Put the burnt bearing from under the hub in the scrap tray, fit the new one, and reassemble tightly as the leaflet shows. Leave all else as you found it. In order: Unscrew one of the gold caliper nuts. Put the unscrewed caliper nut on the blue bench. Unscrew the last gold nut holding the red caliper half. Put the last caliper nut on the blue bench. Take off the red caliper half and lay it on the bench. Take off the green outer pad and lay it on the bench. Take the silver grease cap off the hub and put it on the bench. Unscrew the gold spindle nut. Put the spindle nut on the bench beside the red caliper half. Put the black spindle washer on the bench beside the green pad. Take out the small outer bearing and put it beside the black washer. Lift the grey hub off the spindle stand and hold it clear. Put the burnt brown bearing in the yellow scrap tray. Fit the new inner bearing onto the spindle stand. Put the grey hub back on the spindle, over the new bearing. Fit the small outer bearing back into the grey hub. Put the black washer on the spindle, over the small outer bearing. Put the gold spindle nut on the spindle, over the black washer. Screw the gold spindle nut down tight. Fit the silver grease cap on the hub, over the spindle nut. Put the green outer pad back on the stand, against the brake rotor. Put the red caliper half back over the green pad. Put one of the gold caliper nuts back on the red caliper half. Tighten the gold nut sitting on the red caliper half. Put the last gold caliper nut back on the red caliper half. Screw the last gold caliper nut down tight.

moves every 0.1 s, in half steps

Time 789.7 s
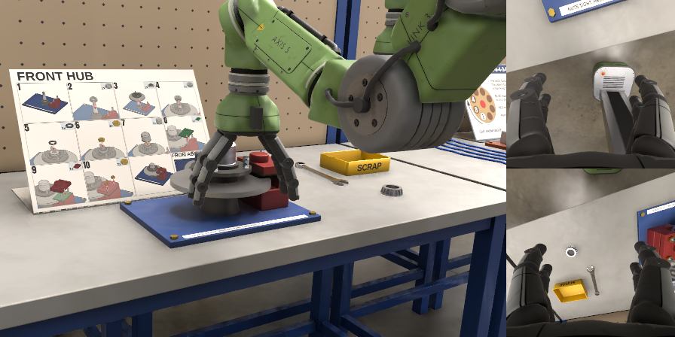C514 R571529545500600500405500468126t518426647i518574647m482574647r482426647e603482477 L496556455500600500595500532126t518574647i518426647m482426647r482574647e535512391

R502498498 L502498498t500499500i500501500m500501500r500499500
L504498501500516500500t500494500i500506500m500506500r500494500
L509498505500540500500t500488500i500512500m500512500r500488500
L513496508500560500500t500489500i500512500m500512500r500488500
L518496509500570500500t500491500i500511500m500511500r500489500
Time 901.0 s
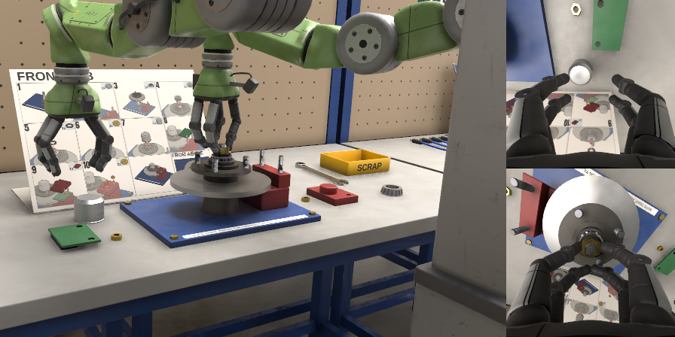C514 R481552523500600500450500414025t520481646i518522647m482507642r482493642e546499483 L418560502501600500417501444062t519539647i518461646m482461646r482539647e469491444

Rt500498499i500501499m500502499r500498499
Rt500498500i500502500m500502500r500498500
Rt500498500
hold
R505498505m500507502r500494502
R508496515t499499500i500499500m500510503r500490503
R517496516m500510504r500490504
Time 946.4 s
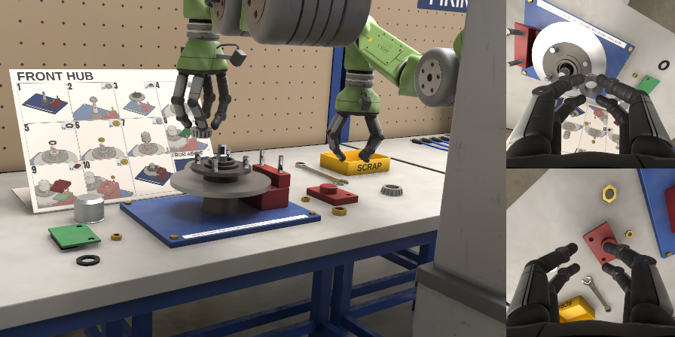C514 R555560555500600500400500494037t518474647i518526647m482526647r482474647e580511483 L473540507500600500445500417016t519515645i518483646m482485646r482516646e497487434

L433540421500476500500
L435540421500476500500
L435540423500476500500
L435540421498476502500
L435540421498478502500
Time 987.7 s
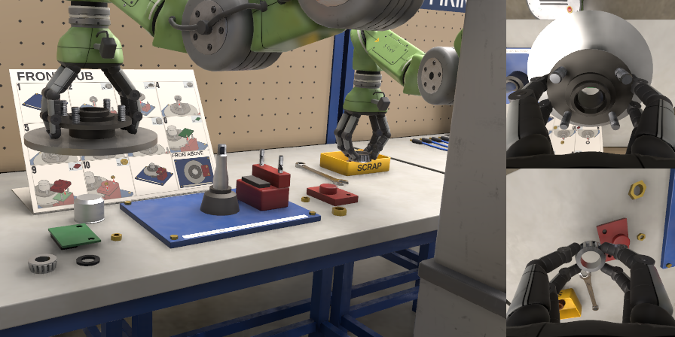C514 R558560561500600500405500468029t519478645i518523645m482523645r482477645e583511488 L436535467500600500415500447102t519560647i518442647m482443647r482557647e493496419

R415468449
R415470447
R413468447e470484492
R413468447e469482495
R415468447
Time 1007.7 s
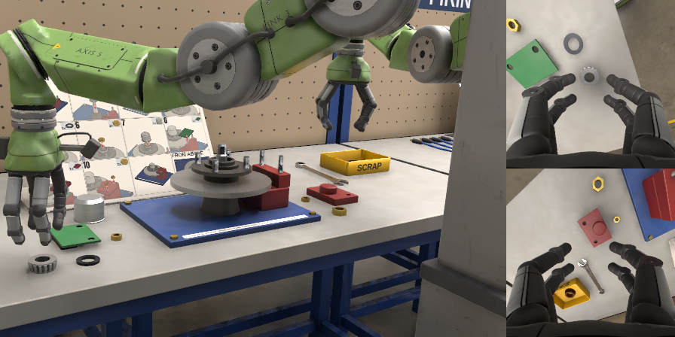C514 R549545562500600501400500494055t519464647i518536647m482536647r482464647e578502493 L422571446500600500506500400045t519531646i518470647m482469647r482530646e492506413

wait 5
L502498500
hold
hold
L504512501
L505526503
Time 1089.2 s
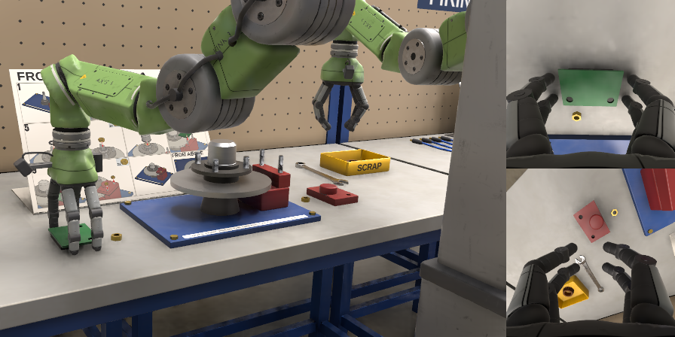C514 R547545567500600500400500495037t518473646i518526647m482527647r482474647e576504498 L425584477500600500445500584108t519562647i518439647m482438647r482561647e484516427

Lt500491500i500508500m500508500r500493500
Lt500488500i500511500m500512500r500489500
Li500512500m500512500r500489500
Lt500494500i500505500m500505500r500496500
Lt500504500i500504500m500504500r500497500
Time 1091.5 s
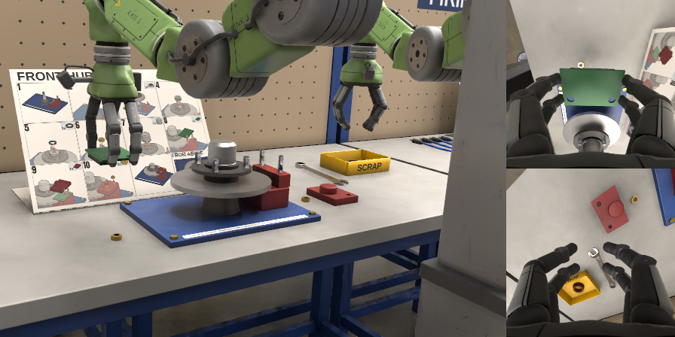C514 R559546575500600500400500495037t518473646i518526647m482527647r482474647e580502503 L441549489499600500445499583087t519553647i518451647m482450647r482553647e488506430

L593474560
L591474561
L591474561
L590474559
Re498498502 L590474559e520484535
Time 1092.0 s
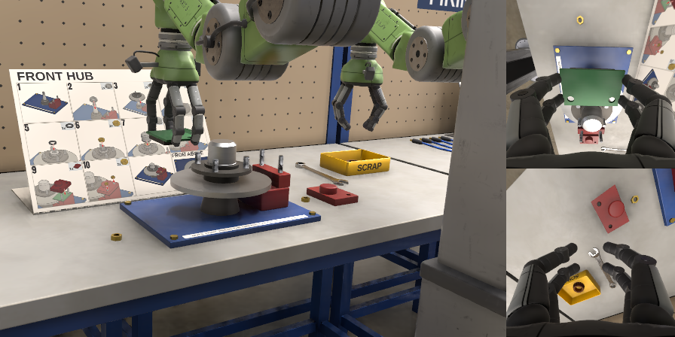C514 R559546575500600500400500495037t518473646i518526647m482527647r482474647e580503503 L465543505499600499445500583087t519553647i518451647m482450647r482553647e495500436

L588472559
L588472559
L588472559
L590474557
L588474557
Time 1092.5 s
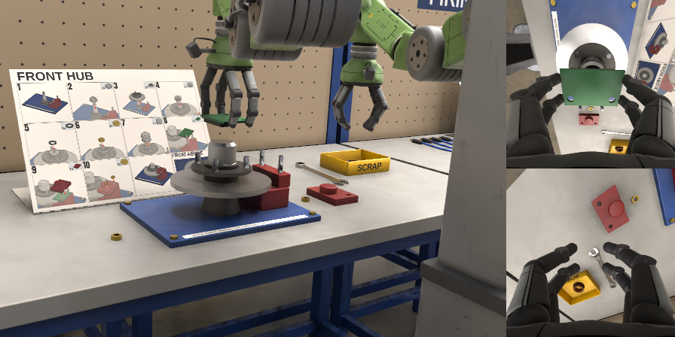C514 R559546575500600500400500495037t518473646i518526647m482527647r482474647e580502503 L489536522499600499445500583087t519553647i518451647m482450647r482553647e502494447

L588474557
L588472557
L586476557
L581492554
L574512547
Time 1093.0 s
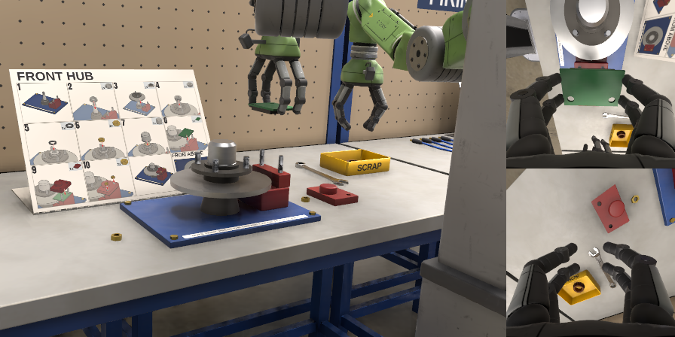C514 R560546575500600500400500495037t518473646i518526647m482527647r482474647e580502503 L511533538499600499445501584087t519553647i518451647m482450647r482553647e510485461

L556540534
L536562523
L518568509
L504560499
L497544496
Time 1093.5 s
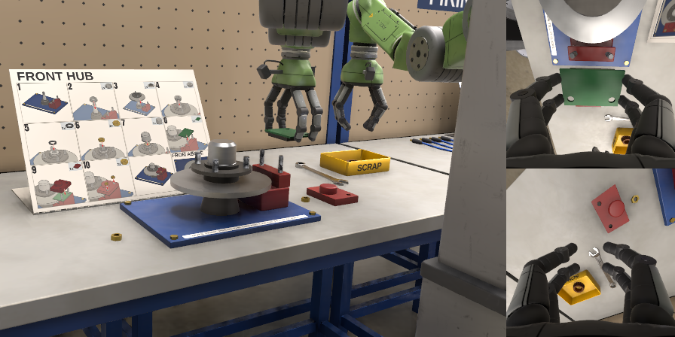C514 R560546575500600500400500495037t518473646i518526647m482527647r482474647e580502503 L519548543500600499445501584087t519553647i518451647m482450647r482553647e514489466

L495528495
L497510496
hold
hold
hold
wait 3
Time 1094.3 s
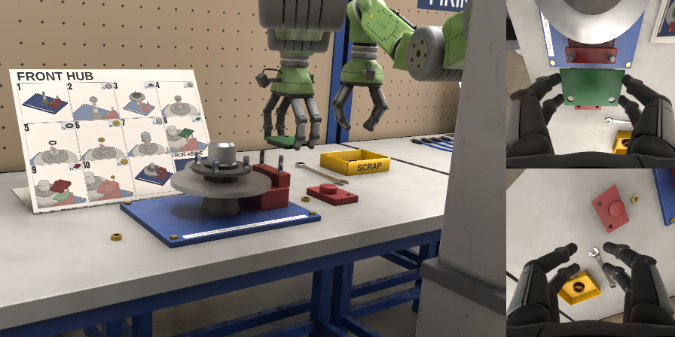C514 R560546575500600500400500495037t518473646i518526647m482527647r482474647e580502503 L518551543500600500445500584087t519553647i518451647m482450647r482553647e514491465

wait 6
R497500494 L497496494
hold
hold
R499498496
hold
hold
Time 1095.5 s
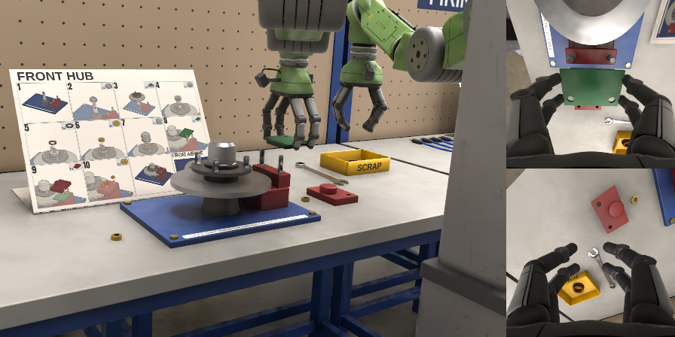C514 R559547575500600500400500495037t518473646i518526647m482527647r482474647e580503502 L518551543500600500445500584087t519553647i518451647m482450647r482553647e514491465

L493498493
L483500484502498500500
L474502476
L465502471
L461502470
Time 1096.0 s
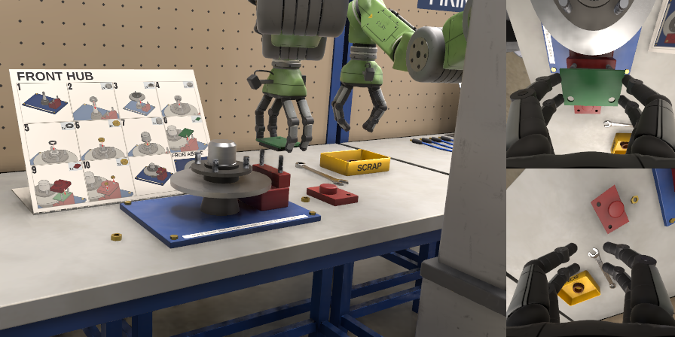C514 R559547575500600500400500495037t518473646i518526647m482527647r482474647e580503502 L513551539500600501444499583087t519553647i518451647m482450647r482553647e512494461

L459504470
L468502475
L477500481
L488504488
L495514493
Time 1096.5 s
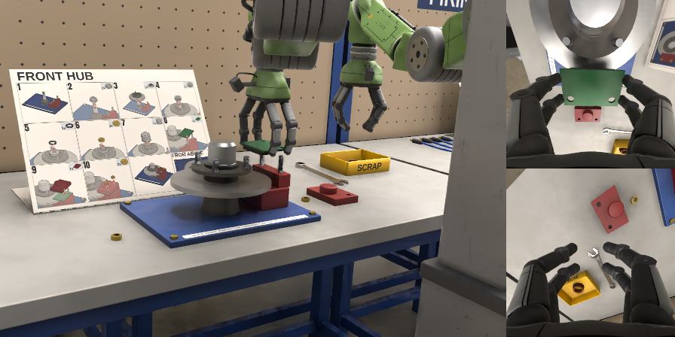C514 R559547575500600500400500495037t518473646i518526647m482527647r482474647e580503502 L506553534500600501444499583087t519553647i518451647m482450647r482553647e509497456

L500514498
L500508498
L499502496
L499502496
L499502496
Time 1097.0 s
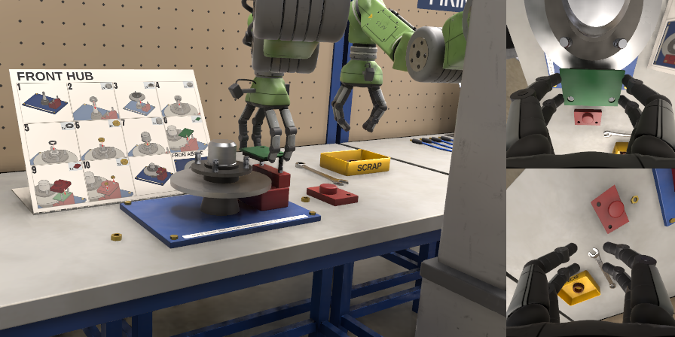C514 R559547575500600500400500495037t518473646i518526647m482527647r482474647e580503502 L506556534500600500444500583087t519553647i518451647m482450647r482553647e509498456

L499502496
L499502496
hold
hold
hold
L499502496
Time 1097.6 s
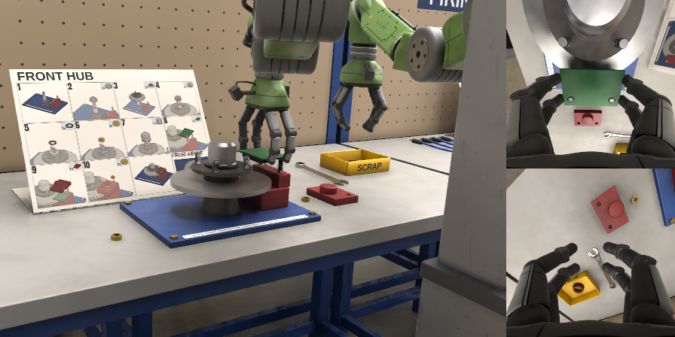C514 R559547575500600500400500495037t518473646i518526647m482527647r482474647e580503502 L506557534500600500444499583087t519553647i518451647m482450647r482553647e509499456

L499508496
L499512496
L500514498
L500516498
L499516496
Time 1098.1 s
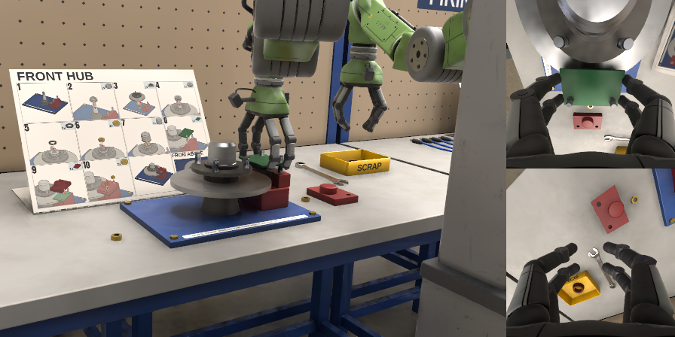C514 R559547575500600500400500495037t518473646i518526647m482527647r482474647e580503502 L506561534500600500444500583087t519553647i518451647m482450647r482553647e509500456

L499514496
L499510496
hold
hold
hold
Rt500494500i500506500m500506500r500494500 L500500498t500493500i500513500m500513500r500485500
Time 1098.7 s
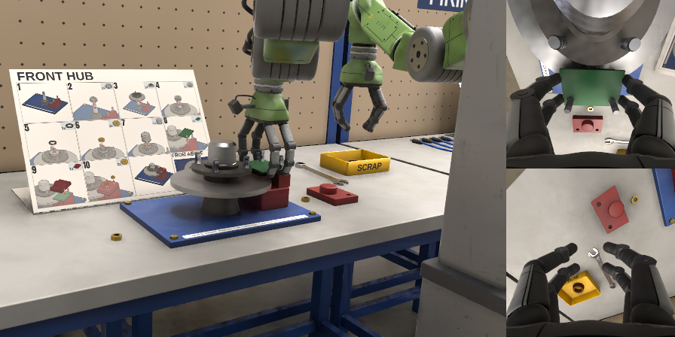C514 R559547575500600500400500495037t518473646i518526647m482527647r482474647e580503502 L506563534500600501444499583087t519553647i518451647m482450647r482553647e509501456

Rt500489500i500511500m500511500r500488500 Lt500501500i500500501m500500501r500500501
Rt500484500i500516500m500516500r500484500 L499498496i500499500m500499500r500501500
Rt500483500i500518500m500518500r500482500 Lt500501500i500499500m500499500r500501500
Rt500482500i500519500m500519500r500481500 Lt500502500i500498500m500498500r500501500
Rt500482500i500519500m500519499r500481499 Lt500503500i500497500m500497500r500503500
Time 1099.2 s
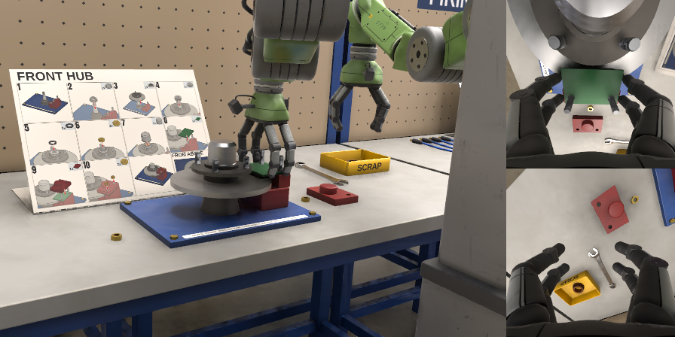C514 R559547575500600500400500495079t518452647i518547647m482547647r482453647e580503502 L506563534500600501444499583091t519555647i518449647m482448647r482555647e509501456

Rt500482500i500519500m500519499r500481499 Lt500507500i500491500m500490500r500509500
Rt500487500i500514499m500514499r500486499
Lt500503500m500494500r500505500
Ri500503500 Lr500499500
Rm500501500
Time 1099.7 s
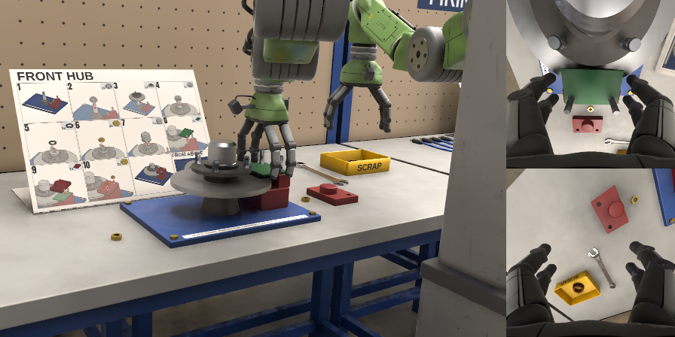C514 R559547575500600500400500495117t518433647i518566646m482566646r482434646e580503502 L506563534500600500444499583105t519561647i518440647m482439647r482563647e509501456

hold
hold
hold
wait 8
R497502494500506500500
R492510489500516500500
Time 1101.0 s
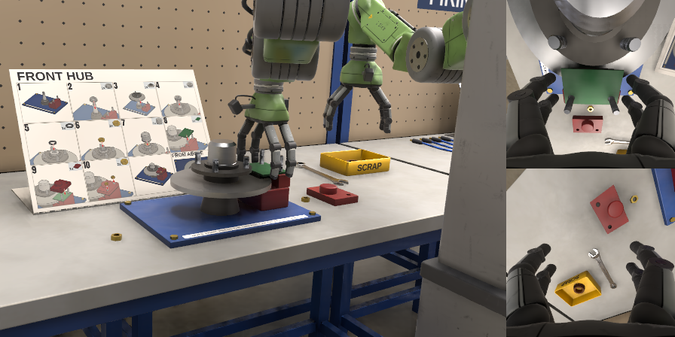C514 R559547574500600500400500498118t518433647i518567647m482567646r482434646e580503502 L506563534500600500444499583105t519561647i518440647m482439647r482561647e509501456

R485524480500532500500 L500490498
R477538471500548500500 L500476498
R472548466500558500500 L499450496
R472550464500564500500e496520486 L499424496e499478508
R472550462502566500500 L497408494500498500500
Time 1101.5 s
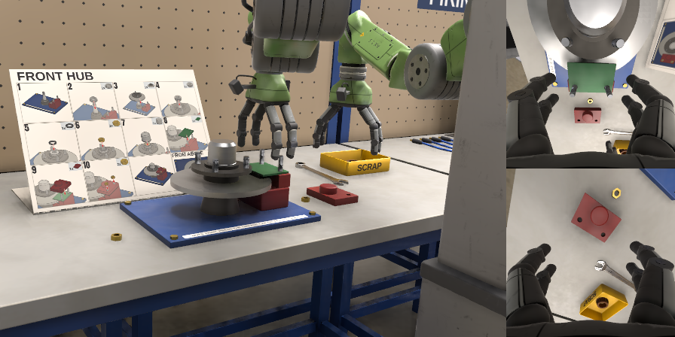C514 R553559567500600499411501545118t518433647i518567647m482567646r482434646e579510497 L505551534500600501444499583106t519561647i518440647m482439647r482561647e509498456

R472552462502566500500 L493406493498494498500
R474550464502562502500 L479424483498484498500
R477540469500554502500 L457448470498466500500
R482532476500540500500 L434474454498448500500
R485520484500528500500 L416490442498434500500
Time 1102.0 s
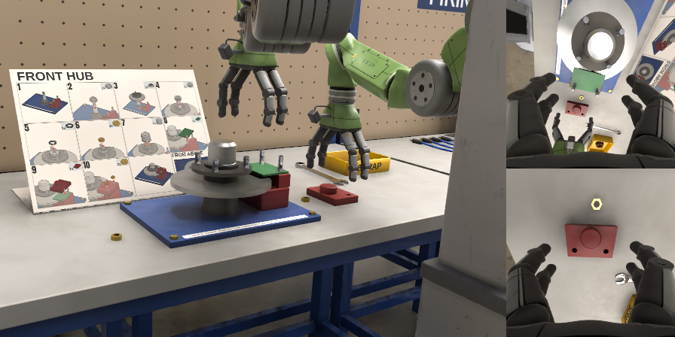C514 R547570560501600499442501581118t518433647i518567647m482567646r482434646e579516490 L495536527500600501422499563106t519561647i518440647m482439647r482561647e505492453

R492510489502516502500 L405498436498428498500
R497502494 L403500434500424498500
L405500434500424500500
R501498496500500500500 L405500434498424500500
R502498498 L405500434498424500500
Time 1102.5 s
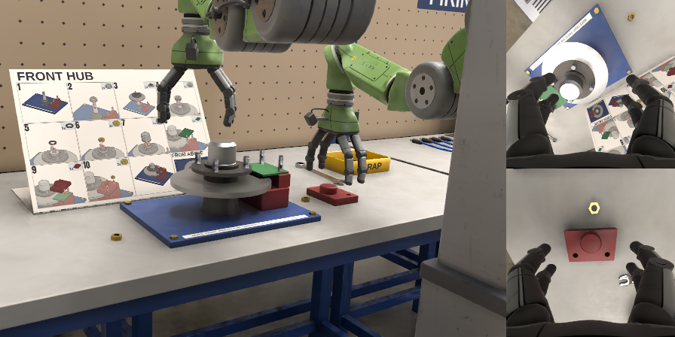C514 R546571559500600500446500584118t518433647i518567647m482567646r482434646e579517489 L470536510501600501400501499106t519561647i518440647m482439647r482561647e498491440

L405500436498424500500e474498474
L405500436498424500500e472500478
L405500436498424502500
L407500436498426502500
L407500436498426500500
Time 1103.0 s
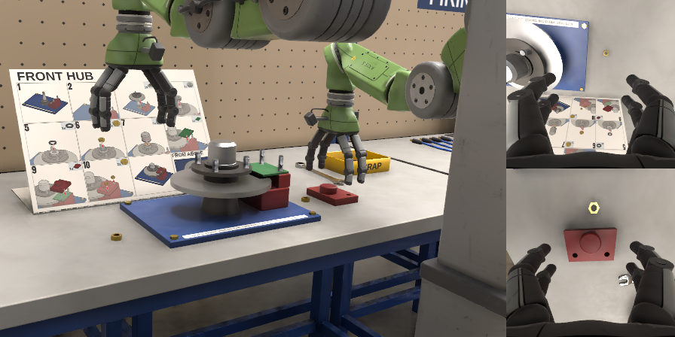C514 R546571559500600500446500584118t518433647i518567647m482567646r482434646e579517489 L444537493500600500424500435106t519561647i518440647m482439647r482561647e490490433

L414510443500432500500
L427530451500442502500
L450548463498460502500
L475558480498478502500
L493554493
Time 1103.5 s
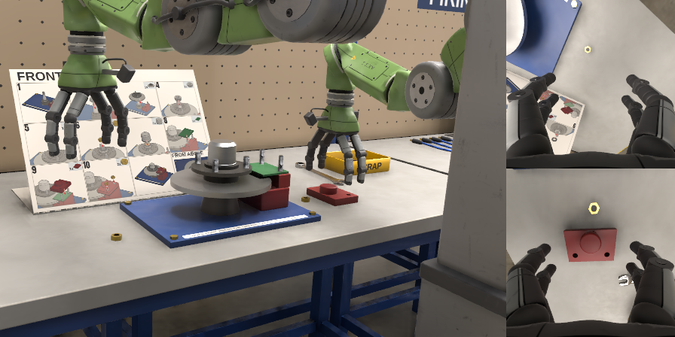C514 R546571559500600500446500584118t518433647i518567647m482567646r482434646e579517489 L430548484501600500456500410106t519561647i518440647m482439647r482561647e485492430

L502538498500498502500
L502520500
hold
hold
L502498498
hold
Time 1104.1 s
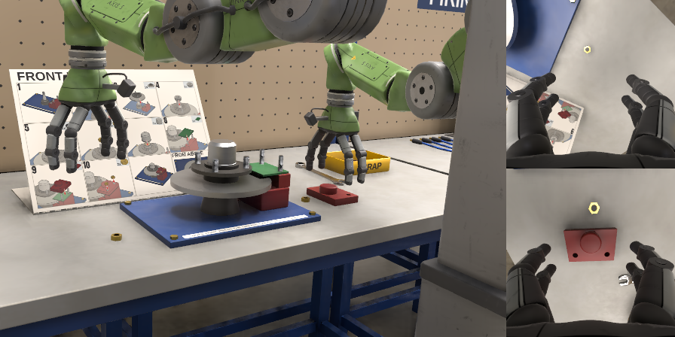C514 R546571559500600500446500584118t518433647i518567647m482567646r482434646e579517489 L430552484500600500456500410106t519561647i518440647m482439647r482561647e485495430

hold
hold
R502500500 L504500499
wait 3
R502514500
R502530500500498500500
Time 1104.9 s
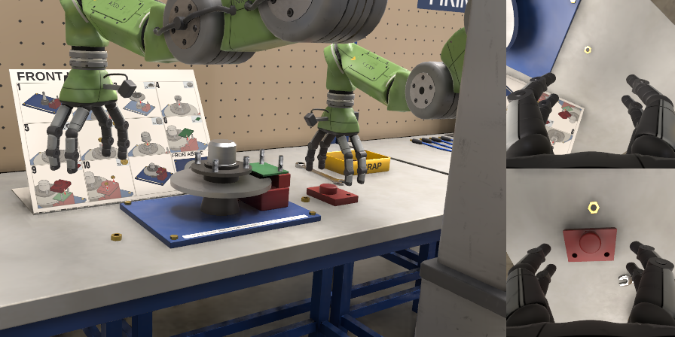C514 R546573559500600500446500584118t518433647i518567647m482567646r482434646e579517489 L430552484500600500456500410106t519561647i518440647m482439647r482561647e485495430

R502544500 L502498500
R500548498
R500540498
R502524498
R502512498
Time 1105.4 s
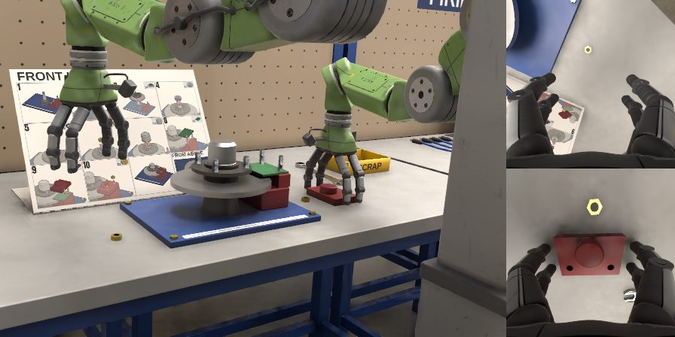C514 R546583559500600500445500584118t518433647i518567647m482567646r482434646e579519489 L430552484500600500456500410106t519561647i518440647m482439647r482561647e485495430

hold
R502498498
hold
Rt500504500i500498500m500496500r500504500
Rt500509500i500493500m500491500r500509500
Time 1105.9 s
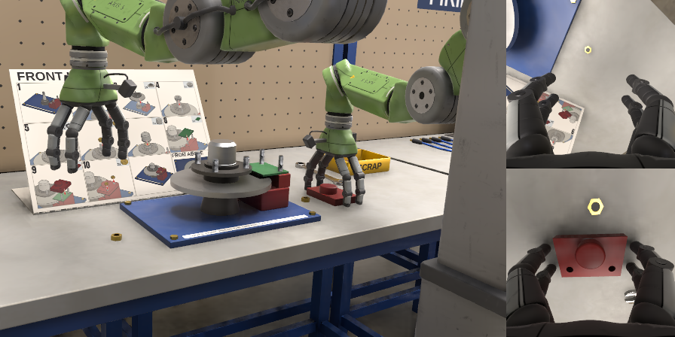C514 R546584559500600500445500584117t518434647i518566647m482566646r482434646e579519489 L430552484500600500456500410106t519561647i518440647m482439647r482561647e485495430

Rt500512500i500489500m500487500r500513500
Rt500509500i500489500m500494500r500506500
Rt500506500i500496499m500494500r500505500
Rt500494500i500501500m500498501r500502501
Rt500503501i500487501m500483501r500516501
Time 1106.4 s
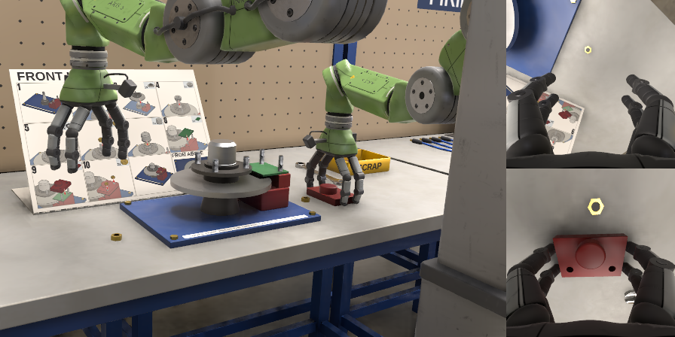C514 R546584559500600500445500583100t518441647i518558647m482557646r482443646e579519489 L430552484500600500456500410106t519561647i518440647m482439647r482561647e485495430

Rt500514502i500471500m500470499r500530499
Rt500524501i500462497m500460496r500540496
Rr500541496
Rt500521500
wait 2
R502486498
R500472498
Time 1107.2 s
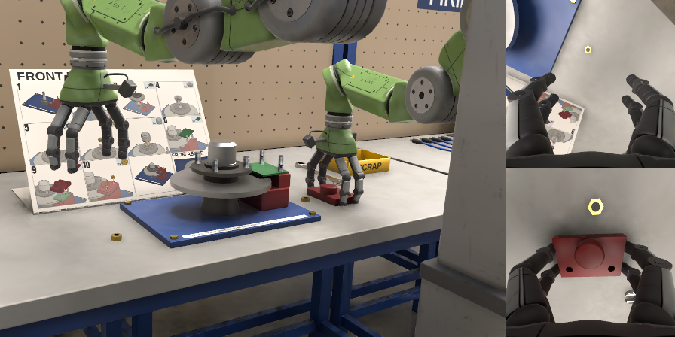C514 R546583559500600500445500584094t518444648i518554647m482554647r482444647e579519489 L430552484500600500456500410106t519561647i518440647m482439647r482561647e485495430

R493454497500500500500
R484442490
R466436479
R448438466
R435434462
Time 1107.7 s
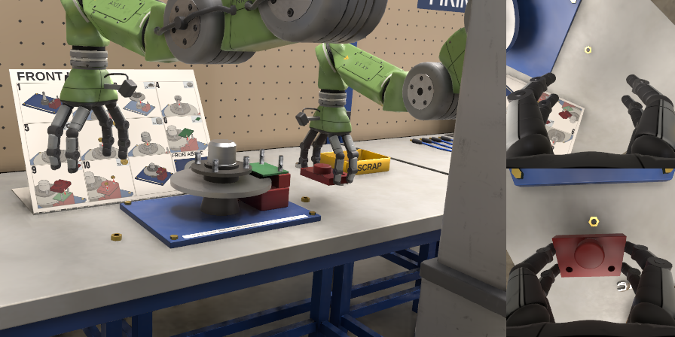C514 R539570555500600500445500583094t518444648i518554647m482554647r482444647e577517488 L430552484500600500456500410106t519561647i518440647m482439647r482561647e485495430

R431434458
R433434460
R440440463
R449448470
R460458476
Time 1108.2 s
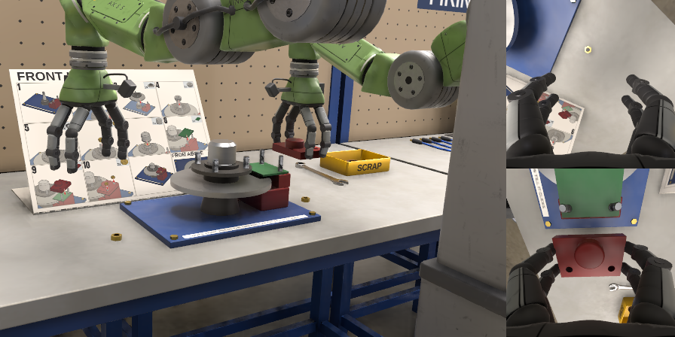C514 R523554546501600500445500583094t518444648i518554647m482554647r482444647e570512487 L430552484500600500456500410106t519561647i518440647m482439647r482561647e485495430

R475472484
R486482490
R493488493
hold
hold
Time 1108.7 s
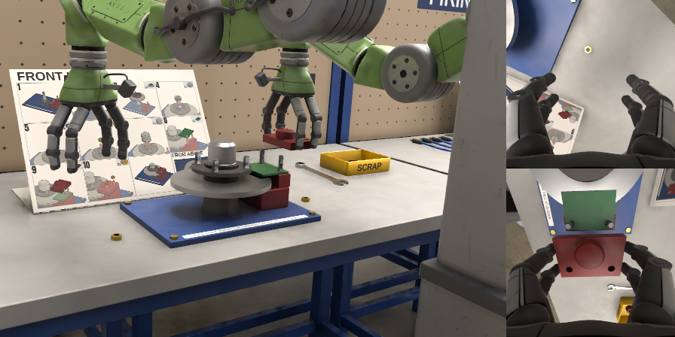C514 R519550543500600500445500584094t518444648i518554647m482554647r482444647e567510488 L430552484500600500456500410106t519561647i518440647m482439647r482561647e485495430

R504498499
hold
hold
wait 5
R491498491
R479500483500498502500
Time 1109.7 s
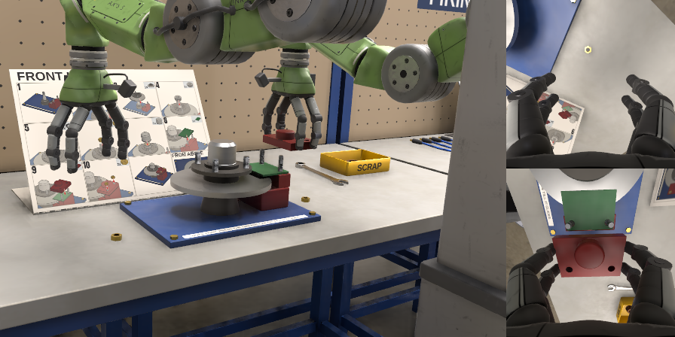C514 R518551543500600500445500583094t518444648i518554647m482554647r482444647e567510488 L430552484500600500456500410106t519561647i518440647m482439647r482561647e485495430

R468500477
R461500472
R459500472
R461502474500502500500
R472502478
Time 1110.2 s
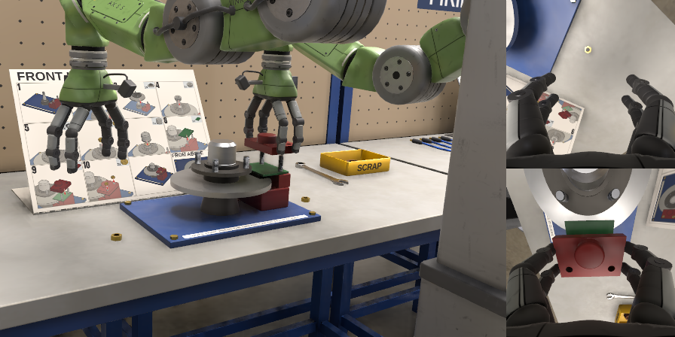C514 R508552536500600500445500583094t518444648i518554647m482554647r482444647e563511486 L430552484500600500456500410106t519561647i518440647m482439647r482561647e485495430

R481498485
R493498493
R500498498
R504502497
R502506498
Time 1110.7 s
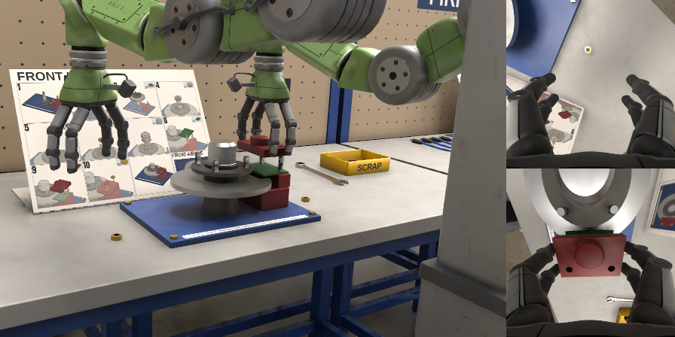C514 R505553535500600500445500584094t518444648i518554647m482554647r482444647e562511486 L430552484500600500456500410106t519561647i518440647m482439647r482561647e485495430

R502506498
R502502500
hold
hold
hold
R504502497
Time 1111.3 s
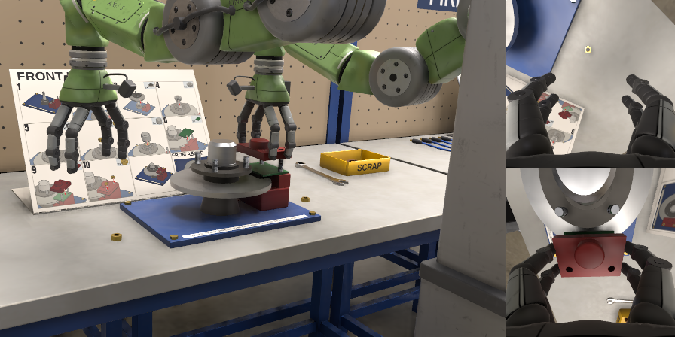C514 R505554535500600500445500583094t518444648i518554647m482554647r482444647e562512486 L430552484500600500456500410106t519561647i518440647m482439647r482561647e485495430

R502506498
R502512498
R502516498
R502520498
R502518500
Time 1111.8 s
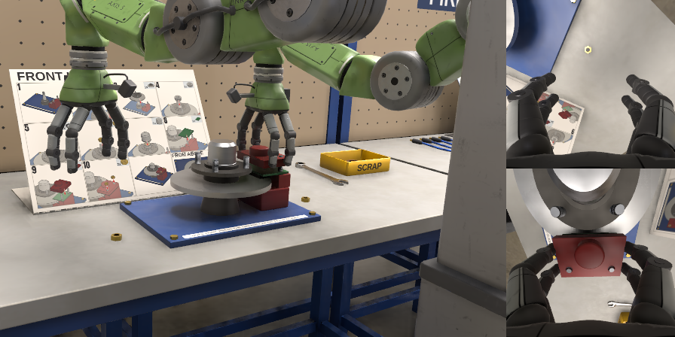C514 R505559534500600500445501583094t518444648i518554647m482554647r482444647e562513485 L430552484500600500456500410106t519561647i518440647m482439647r482561647e485495430

R502512500
R502508498
R502502498
hold
hold
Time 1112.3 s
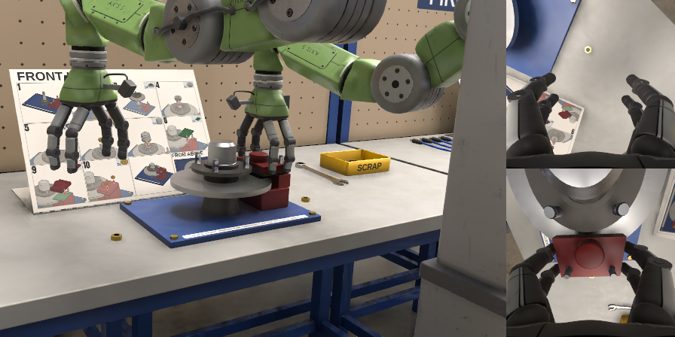C514 R505561535500600500445500583094t518444648i518554647m482554647r482444647e563514485 L430552484500600500456500410106t519561647i518440647m482439647r482561647e485495430

R502500498t500517501i500468499m500466499r500535500
Rt500509502i500481502m500480502r500521502
Rt500496502i500499503m500498504r500503504
Rt500486500i500516500m500516501r500489501
Rt500485498i500516499m500516499r500484499
